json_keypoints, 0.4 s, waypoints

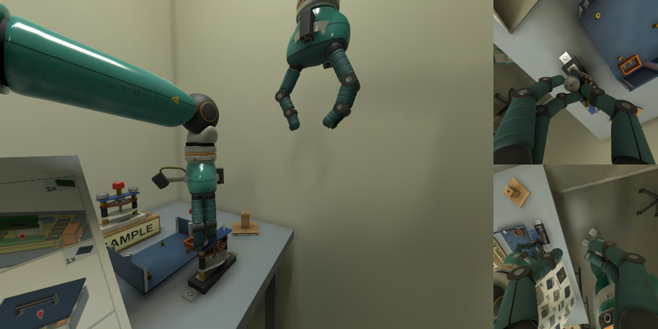R 424 -207 321, 0 1 -100, -83 -55 0, 39, tips 0 -29 146, 12 28 146, -12 28 147. L 523 -38 102, 1 -1 -100, 100 3 1, 11, tips 0 16 143, 12 -25 149, -12 0 141. Base. Camera 197 -28 277, 95 -29 -11, -29 -96 0
{"right": {"points": [424.0, -207.8, 441.3, 448.7, -190.1, 321.4, 399.2, -223.0, 321.2], "thumb": [0.0, -28.7, 145.8], "index": [11.5, 27.9, 146.4], "middle": [-11.5, 27.8, 147.0]}, "left": {"points": [521.8, -36.6, 222.4, 538.1, -37.2, 102.5, 507.0, -38.2, 102.3], "thumb": [0.0, 16.0, 143.3], "index": [11.5, -25.0, 148.5], "middle": [-11.5, 0.4, 140.9]}, "base": [0.0, 0.0, 0.000]}

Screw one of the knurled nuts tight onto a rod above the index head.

{"right": {"points": [423.4, -207.2, 441.3, 448.0, -189.6, 321.4, 398.6, -222.5, 321.1], "index": [11.5, 27.9, 146.3], "middle": [-11.5, 27.0, 146.9]}, "left": {"points": [520.0, -35.8, 246.9, 545.5, -35.9, 127.0, 495.5, -37.5, 126.8], "thumb": [0.0, 22.3, 145.0], "index": [11.5, -22.2, 146.6], "middle": [-11.5, -25.8, 146.4]}, "base": [-0.1, 0.0, 0.000]}
